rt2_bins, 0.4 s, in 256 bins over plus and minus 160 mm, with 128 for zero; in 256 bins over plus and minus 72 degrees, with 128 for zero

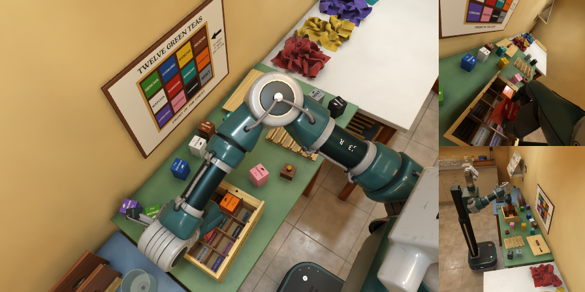R 437 60 160, 0 -1 -100, 6 -100 1, 25, tips 15 18 124, 15 72 125, 7 45 63, -10 43 56, -22 41 51. Base. Camera 220 189 887, 36 -39 -85, -82 -57 -9

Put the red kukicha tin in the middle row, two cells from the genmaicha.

0 125 129 124 128 128 126 228 128 128 128 128 128 128 128 128 128 128 128 128 128 128 128 128 128 128
